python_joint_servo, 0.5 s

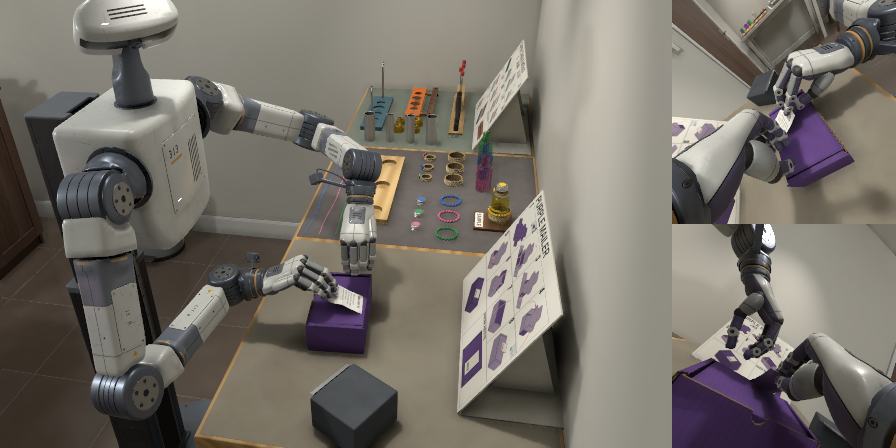R joints 9 25 -75 117 -83 -72 88, 419 -10 936, 88 6 -47, 47 3 88, 0, tips 15 41 123, 21 50 126, 4 52 125, -12 45 120, -27 49 109. L joints 53 43 -63 111 83 -65 -29, 451 70 939, 0 -2 -100, -7 100 -2, 18, tips 15 -30 124, 21 -63 125, 4 -63 126, -12 -64 122, -27 -66 110. Torso joints 741. Base. Camera 674 -1061 1765, -19 83 -53, 98 20 -3
right.servo_j([0.150, 0.437, -1.304, 2.043, -1.447, -1.265, 1.530])
right.gripper.move(0.000)
right.move_thumb(0.015, 0.041, 0.123)
right.move_index(0.021, 0.050, 0.126)
right.move_middle(0.004, 0.052, 0.125)
right.move_ring(-0.012, 0.045, 0.120)
right.move_little(-0.027, 0.049, 0.109)
left.servo_j([0.916, 0.753, -1.095, 1.940, 1.450, -1.129, -0.508])
left.gripper.move(0.018)
left.move_thumb(0.015, -0.030, 0.124)
left.move_index(0.021, -0.063, 0.125)
left.move_middle(0.004, -0.063, 0.126)
left.move_ring(-0.012, -0.064, 0.122)
left.move_little(-0.027, -0.066, 0.110)
torso.move(0.741)
base.move(0.000, 0.000, 0.000)

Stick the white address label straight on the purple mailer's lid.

right.servo_j([0.126, 0.442, -1.322, 1.991, -1.495, -1.272, 1.598])
right.move_thumb(0.017, 0.058, 0.116)
right.move_index(0.020, 0.037, 0.120)
right.move_middle(0.005, 0.047, 0.123)
left.servo_j([0.917, 0.752, -1.095, 1.939, 1.450, -1.130, -0.508])
left.move_index(0.021, -0.064, 0.125)
left.move_middle(0.004, -0.063, 0.125)
left.move_little(-0.028, -0.066, 0.110)
